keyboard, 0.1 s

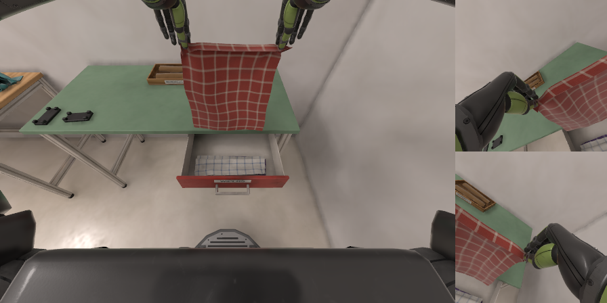R 141 159 464, -1 96 26, 1 -26 96, 0, tips 15 36 125, 22 50 125, 4 49 126, -13 47 121, -28 49 110. L -114 159 466, 0 97 26, 0 26 -97, 0, tips 16 -40 125, 23 -52 126, 4 -48 125, -13 -47 122, -28 -49 109. Base. Head 0 55. Camera 1405, 0 82 57, 100 0 0

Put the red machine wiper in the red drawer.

B -2 -6 0.0
